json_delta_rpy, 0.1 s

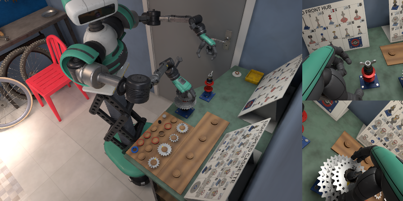R 445 -1 134, 1 -3 -100, 94 -35 2, 84, tips 15 -2 125, 24 97 125, 6 97 125, -10 42 58, -22 41 53. L 525 213 251, -8 -42 -90, -98 19 -1, 40, tips 15 -9 117, 15 -85 118, 6 -43 75, -9 -40 66, -21 -39 60. Base. Camera 567 -792 995, -26 62 -74, 95 28 -10

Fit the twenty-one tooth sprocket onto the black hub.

{"right": {"position": {"x": 0.0, "y": 0.3, "z": 1.0}, "rotation": {"roll": 0.6, "pitch": -0.2, "yaw": 0.0}, "grip": 0.72}}
